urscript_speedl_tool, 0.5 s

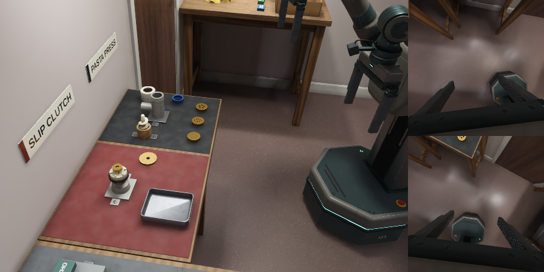R 335 519 1266, 0 100 0, -16 0 99, 128. L 462 555 789, 0 100 0, -16 0 99, 128. Base. Camera 770, 2 64 77, 100 -4 0

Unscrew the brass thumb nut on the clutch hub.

speedl(in_tool([0.000, 0.001, 0.000, 0.00, 0.00, 0.00]), a=5) # right
rq_move(0) # right
speedl(in_tool([0.000, 0.000, 0.000, 0.00, 0.00, 0.00]), a=5) # left
rq_move(0) # left
set_base([0.190, 0.109, -0.092])
